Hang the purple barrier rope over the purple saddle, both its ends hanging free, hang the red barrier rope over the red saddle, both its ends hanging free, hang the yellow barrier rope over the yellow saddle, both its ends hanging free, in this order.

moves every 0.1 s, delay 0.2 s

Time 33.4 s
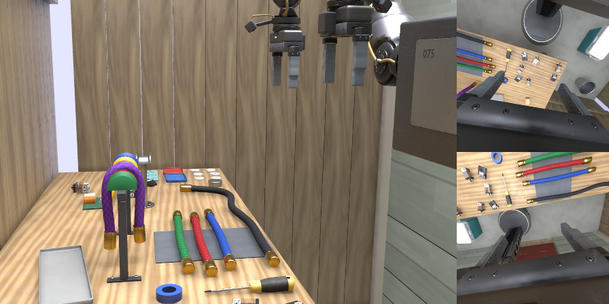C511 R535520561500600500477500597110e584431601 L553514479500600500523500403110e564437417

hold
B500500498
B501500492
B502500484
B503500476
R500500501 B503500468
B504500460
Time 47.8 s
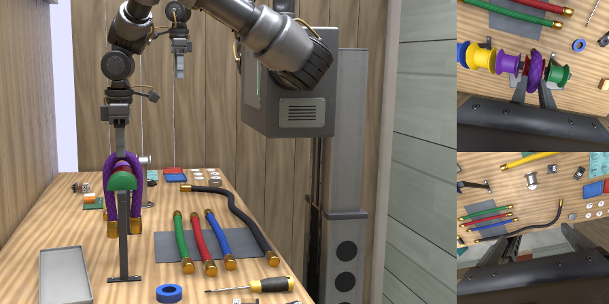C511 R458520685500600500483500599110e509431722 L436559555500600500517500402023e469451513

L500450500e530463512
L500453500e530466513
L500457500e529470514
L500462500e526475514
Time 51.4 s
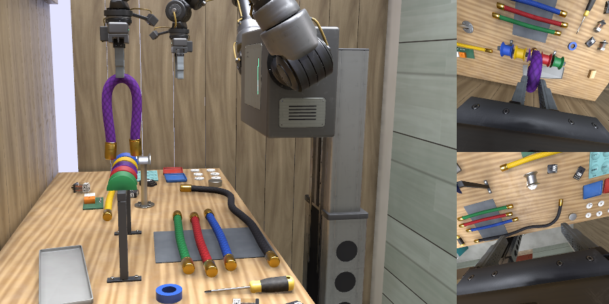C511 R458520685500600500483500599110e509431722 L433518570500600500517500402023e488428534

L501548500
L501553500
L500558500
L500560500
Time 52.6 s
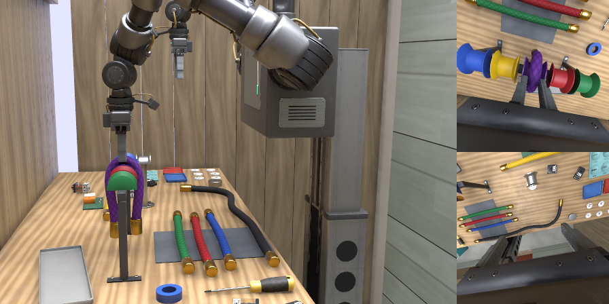C511 R458520685500600500483500599110e509431722 L433569570500600500517500402023e463456534

hold
hold
L501499500
hold
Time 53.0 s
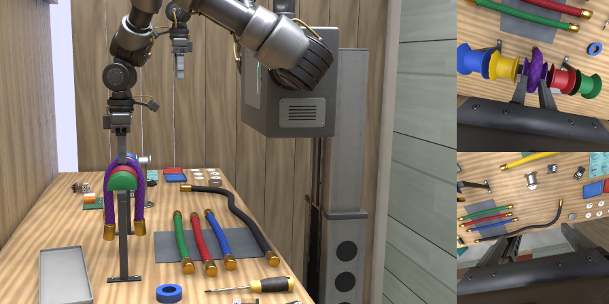C511 R458520685500600500483500599110e509431722 L433570570500600500517500402023e463456534

hold
hold
hold
hold
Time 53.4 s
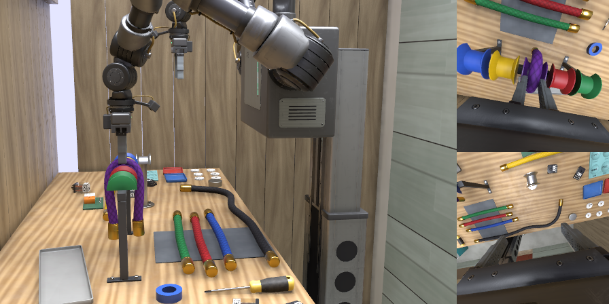C511 R458520685500600500483500599110e509431722 L433569570500600500517500402023e463456534

hold
hold
hold
hold
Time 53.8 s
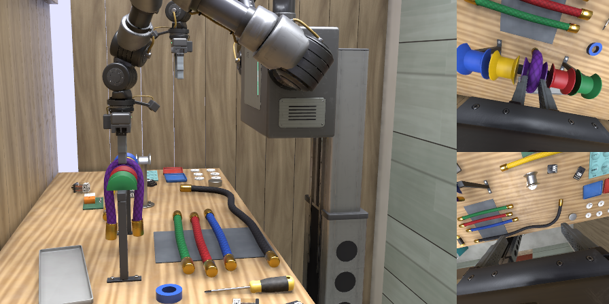C511 R458520685500600500483500599110e509431722 L433569570500600500517500402023e463456534

hold
hold
hold
hold
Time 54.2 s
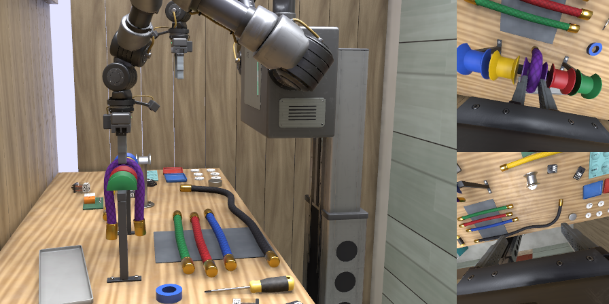C511 R458520685500600500483500599110e509431722 L433569570500600500517500402023e463456534

hold
hold
hold
hold
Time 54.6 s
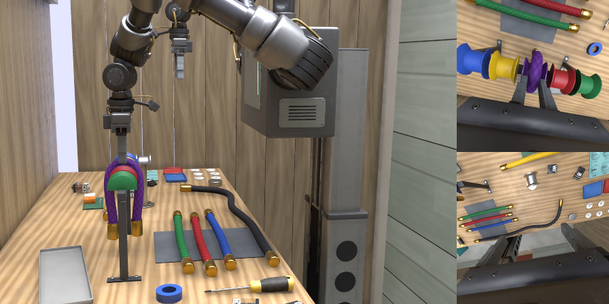C511 R458520685500600500483500599110e509431722 L433569570500600500517500402023e463456534

hold
hold
hold
hold
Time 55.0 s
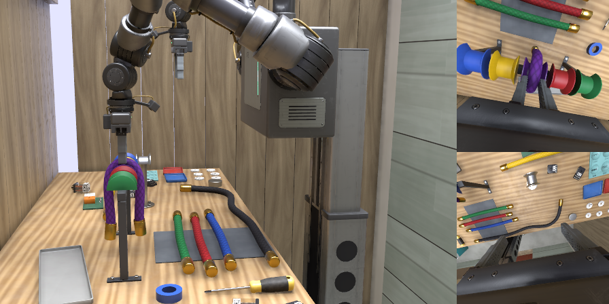C511 R458520685500600500483500599110e509431722 L433569570500600500517500402023e463456534

hold
hold
hold
hold
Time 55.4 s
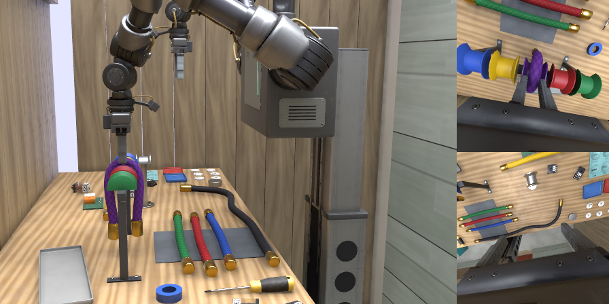C511 R458520685500600500483500599110e509431722 L433569570500600500517500402023e463456534

hold
hold
hold
hold
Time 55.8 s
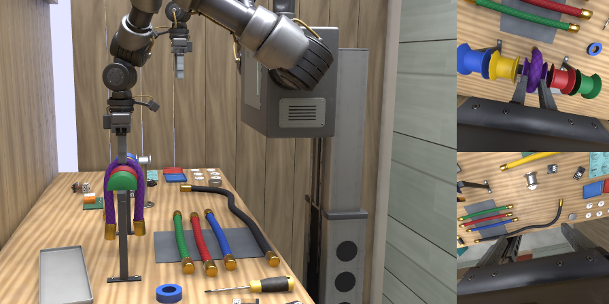C511 R458520685500600500483500599110e509431722 L433569570500600500517500402023e463456534

hold
hold
hold
hold
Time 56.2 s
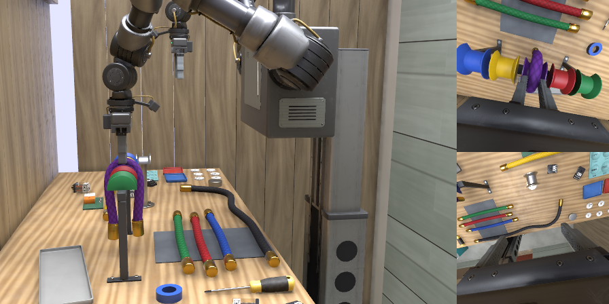C511 R458520685500600500483500599110e509431722 L433569570500600500517500402023e463456534

hold
hold
hold
hold
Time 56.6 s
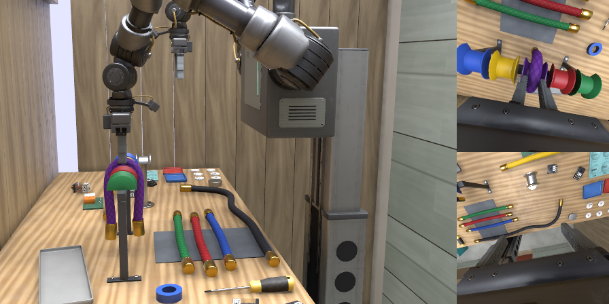C511 R458520685500600500483500599110e509431722 L433569570500600500517500402023e463456534

hold
hold
hold
hold
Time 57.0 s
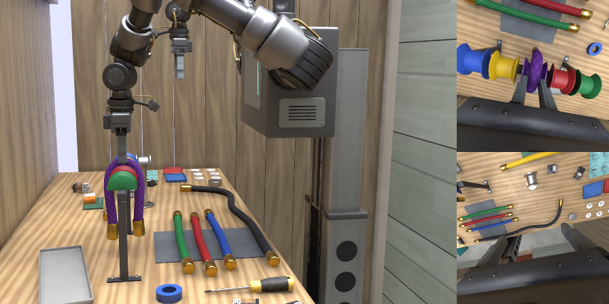C511 R458520685500600500483500599110e509431722 L433569570500600500517500402023e463456534

hold
hold
hold
hold
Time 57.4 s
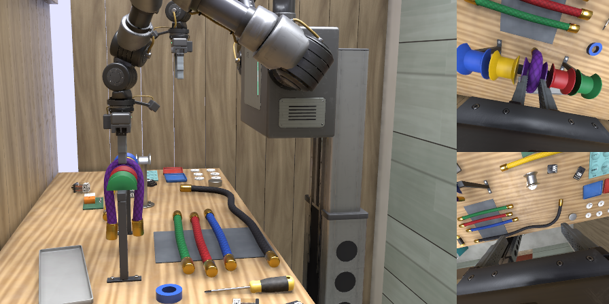C511 R458520685500600500483500599110e509431722 L433569570500600500517500402023e463456534

hold
hold
L500500500500500500525
hold
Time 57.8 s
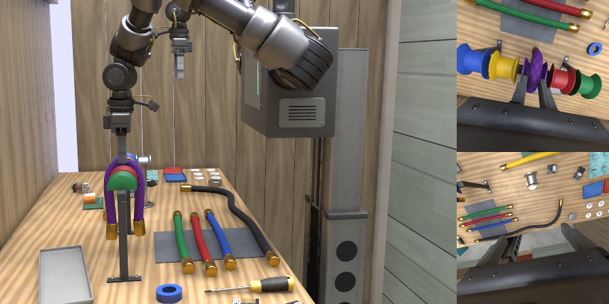C511 R458520685500600500483500599110e509431722 L433569570500600500517500402023e463456534

hold
hold
hold
L500494500
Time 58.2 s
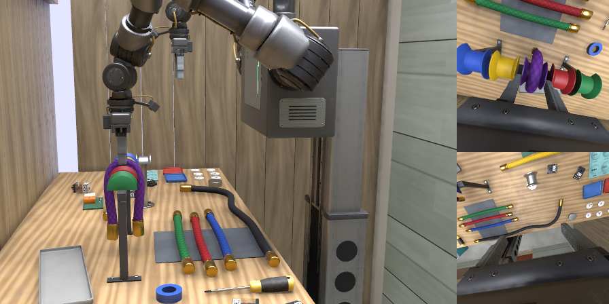C511 R458520685500600500483500599110e509431722 L433569570500600500517500402048e463456534

L501485500
L501472500
L501463500
L500466500
